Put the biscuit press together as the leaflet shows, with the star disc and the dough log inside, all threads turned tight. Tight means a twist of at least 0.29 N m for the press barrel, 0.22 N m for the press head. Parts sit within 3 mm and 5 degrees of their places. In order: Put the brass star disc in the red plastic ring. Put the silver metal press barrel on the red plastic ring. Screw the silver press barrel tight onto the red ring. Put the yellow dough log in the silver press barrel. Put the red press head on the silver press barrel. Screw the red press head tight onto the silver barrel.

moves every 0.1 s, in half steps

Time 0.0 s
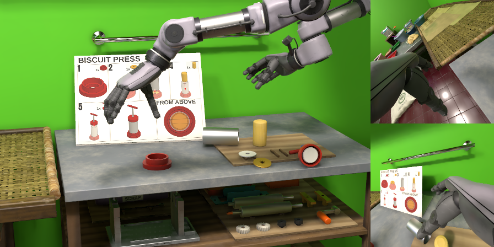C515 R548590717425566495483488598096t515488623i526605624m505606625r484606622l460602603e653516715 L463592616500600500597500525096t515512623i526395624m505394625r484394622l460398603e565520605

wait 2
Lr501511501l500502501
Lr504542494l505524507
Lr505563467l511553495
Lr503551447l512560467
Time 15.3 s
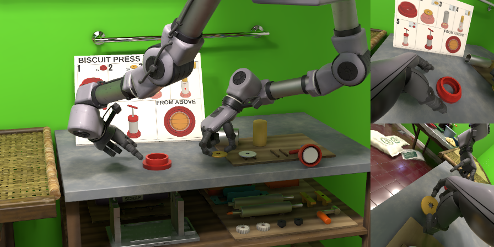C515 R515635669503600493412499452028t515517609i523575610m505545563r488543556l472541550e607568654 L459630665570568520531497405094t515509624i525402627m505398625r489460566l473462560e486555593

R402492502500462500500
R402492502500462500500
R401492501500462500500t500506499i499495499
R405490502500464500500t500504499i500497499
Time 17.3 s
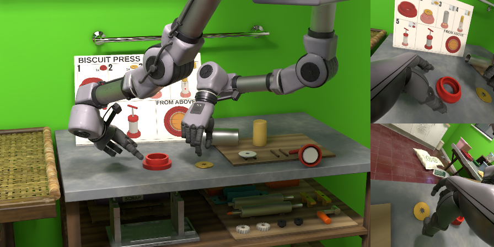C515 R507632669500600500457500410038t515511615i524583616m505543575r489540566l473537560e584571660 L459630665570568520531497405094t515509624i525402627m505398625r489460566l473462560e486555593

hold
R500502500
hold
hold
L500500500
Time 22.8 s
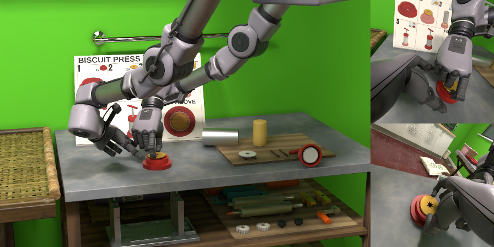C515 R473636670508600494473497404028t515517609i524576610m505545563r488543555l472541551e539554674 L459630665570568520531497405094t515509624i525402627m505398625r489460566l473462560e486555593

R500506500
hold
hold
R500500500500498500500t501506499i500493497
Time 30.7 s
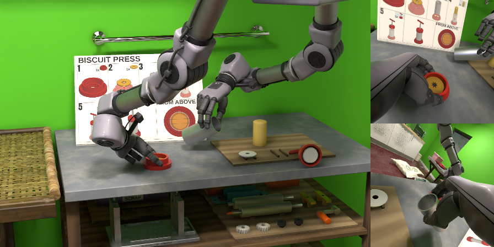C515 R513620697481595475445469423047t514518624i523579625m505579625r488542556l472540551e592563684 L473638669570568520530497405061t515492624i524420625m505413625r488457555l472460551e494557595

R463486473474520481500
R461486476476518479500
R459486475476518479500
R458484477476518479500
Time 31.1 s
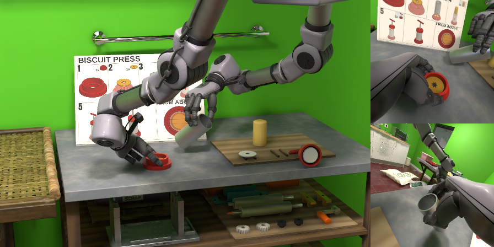C515 R505617691491591459430465438047t514518624i523579625m505579625r488542556l472540551e584565682 L473638669570568520530497405061t515492624i524420625m505413625r488457555l472460551e494557595

R461486476476518479500
R459486478474520481500
R459488478474520481500
R459486478477518480500
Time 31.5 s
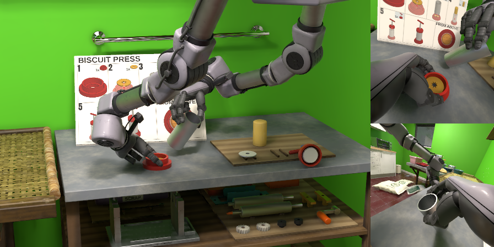C515 R497614685497583444417466455047t514518624i523579625m505579625r488542556l472540551e577565680 L473638669570568520531497405061t515492624i524419625m505413625r488457555l472460551e494557595

R461486479477518480500t507542485r500501500l500501500
R459482478477518477500
R459482478475516476500
R458482477476514475500
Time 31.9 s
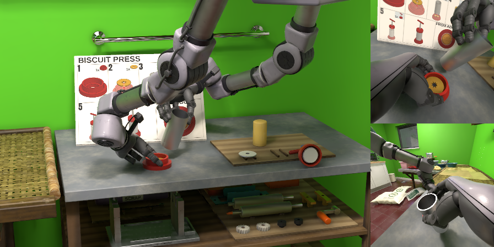C515 R489610680502572430408474471047t516517624i523579625m505578625r488543556l472540551e570565679 L473638669570568520530497405061t515492624i524420625m505413625r488457555l472460551e494557595

R458486477476514475500
R454488475477516473500
R456490473479516474500
R454494472482516473500
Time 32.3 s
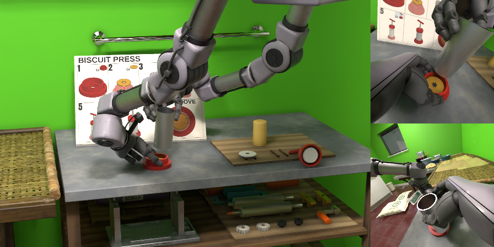C515 R480607674507558419402489484046t516517624i523579625m505578625r488543556l472540551e562564677 L473638669570568520530497405061t515492624i524420625m505413625r488457555l472460551e494557595

R459502475483516475500t503542485
R473514482488512485500
R492524494
R501518498
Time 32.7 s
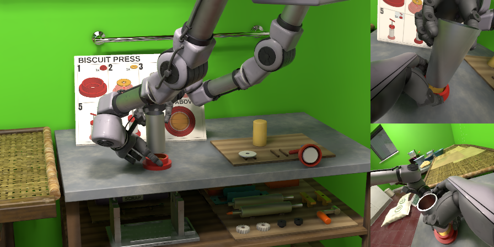C515 R474610671506550413400500493046t515517624i523579625m505579625r488543556l472540551e557563676 L473638669570568520530497405061t515492624i524419625m505413625r488457555l472460551e494557595

hold
hold
R512506501500500514500
R523510501500500529500
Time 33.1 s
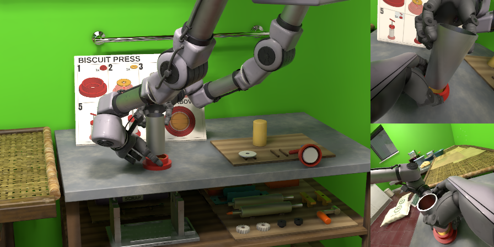C515 R474610671504550414400496493046t515517624i523579625m505579625r488543556l472540551e558563675 L473638669570568520530497405061t515492624i524420625m505413625r488457555l472460551e494557595

R526516501498500528500 L501504498
R516512501498500518500
R512508501
R513504499
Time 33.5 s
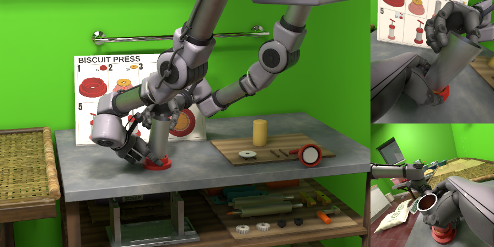C515 R478613671497550413402482493046t515517624i523579625m505579625r488543556l472540551e561564675 L473638669570568520531497405061t515492624i524419625m505413625r488457555l472460551e494557595

R510504499
R504504501499500497500
R496504499502500489500
R487502498502500482500
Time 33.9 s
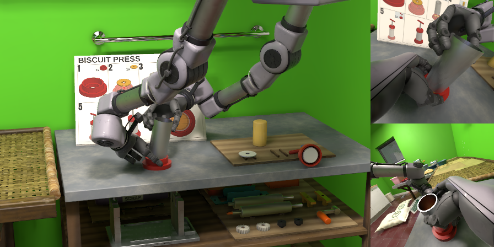C515 R479614671498550413402484493046t513518624i523579625m505579625r488543556l472540551e561564675 L473638669570568520531497405061t515492624i524419625m505413625r488457555l472460551e494557595

R479502498501500477500t508542485m500476492
R479504498501500477500
R484506499501502484500
R494508498502508494500
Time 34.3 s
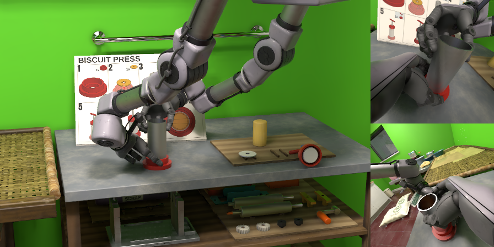C515 R475614670505550414400498493046t515518624i523579625m505579625r488543556l472540551e557562676 L473638670570568520530497405061t516492624i524419625m505413625r488457555l472460551e494557595

R503508499501520498500
R507508500501530498500
R508506498501536498500
R508506498500536500500
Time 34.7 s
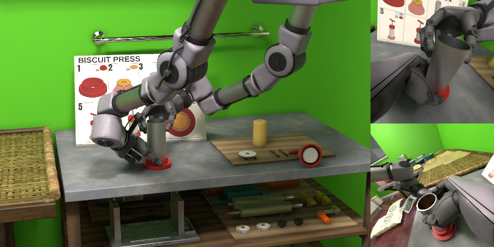C515 R475615671490551414401498511047t516517624i523579625m505578625r488543556l472540551e566567670 L473638670570568521531497405061t516492624i524419625m505413625r488457555l472460551e494557595

R507506497500524500500
hold
hold
Rt503533490i499485497m500483495
R501504498t501512499i500495500m500494499
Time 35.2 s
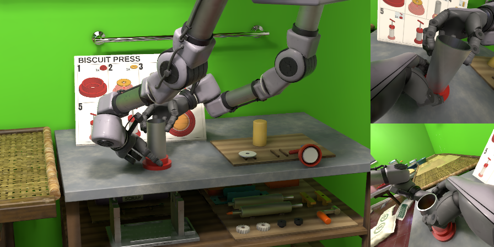C515 R475615671480550416402498521047t516517624i523579625m505578625r488543556l472540551e571568666 L473638670570568521530497405061t516492624i524419625m505413625r488457555l472460551e494557595

R501502498499498497500t500499500i500501500m500500501
R502500501m500501500
R504492505501498498500i500501500
R503482509503496502500t500500499i500501500m500501500
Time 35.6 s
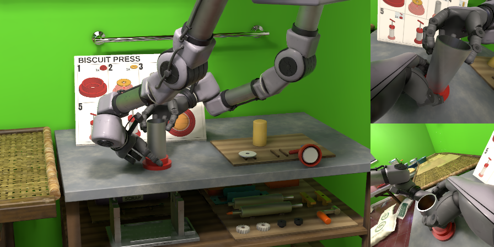C515 R475614671482551416402498520051t516515624i524581625m505581625r488543556l472540551e571568667 L473638670570568521531497405061t516492624i524419625m505413625r488457555l472460551e494557595

R499480502510486507500t500498500i500502500m500502500
R492482490515474510500t500493500i501506500m500506500r500499503l500499502
R489486483518468512500t499491500i501510500m500509500r500499505l501498505
R493486486520466513500t499494500i501507500m500506500r500499505l501497506
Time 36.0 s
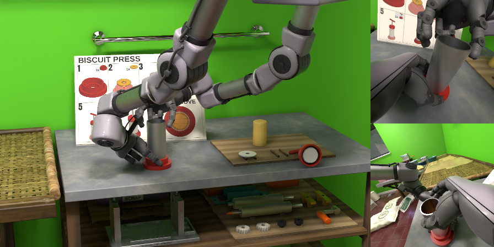C515 R474610670493559420401490501066t516508624i524589626m505588626r488542560l473539554e567567669 L473638670570568521531497405061t516492624i524419625m505413625r488457555l472460551e494557595

R497488491520466513500i500502500m500502500r500499505l500498505
R499490494520468513500i500498500m500499500r500499505l500500504
R499492497520468513500t500501500i500497500m500498500r500499504l500500502
R501496496520468513500i500497500
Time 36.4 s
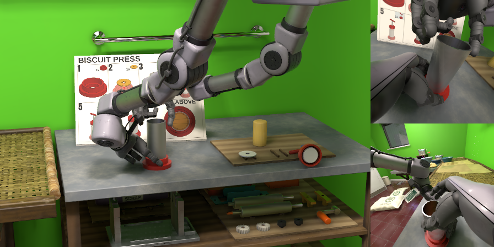C515 R474609669505571429405482476066t515507624i524588625m505587626r489541565l473538559e561565672 L473638670570568521531497405061t516492624i524419625m505413625r488457555l472460551e494557595

R501498496520468513500r500499501l500500501
R503500492520468513500
R503500492518466512500i500499500
R503502492517466511500
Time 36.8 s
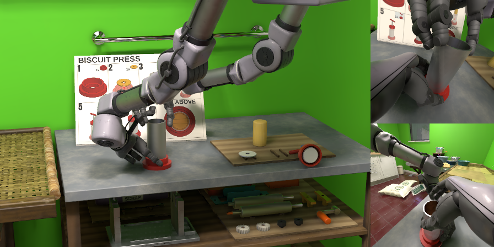C515 R475609668513581442415478451065t515507624i524586625m505587626r489540566l473538560e556563673 L473638670570568521531497405061t516492624i524419625m505413625r488457555l472460551e494557595

R503504492517468511500
R507506490518466512500
R506504492517466514500
R504504493516466513500
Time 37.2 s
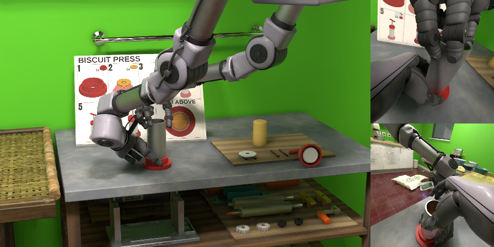C515 R476611667517588457432479430064t515507624i524586625m505587626r489540566l473538560e552561673 L473638670570568521531497405061t516492624i524419625m505413625r488457555l472460551e494557595

R505504496516466513500
R507504497516466513500
R504500501516466513500
R503498502514466512500
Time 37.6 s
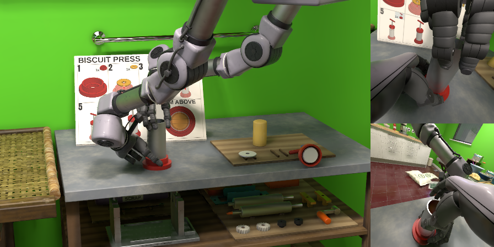C515 R477611667518594471453482413064t515507624i524586625m505587626r489540566l473538560e548560672 L473638670570568521531497405061t516492624i524419625m505413625r488457555l472460551e494557595

R501496503513464513500
R501496503511464512500
R497494505513464513500
R495494504511464512500
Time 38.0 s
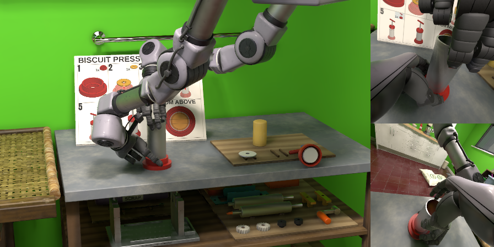C515 R477610668514598484479487403064t515507624i524586625m505587626r489540566l473538560e544558672 L473638670570568521531497405061t516492624i524419625m505413625r488457555l472460551e494557595

R496494502511464512500
R496494502511464512500
R496496502510464514500
R496496499508464513500
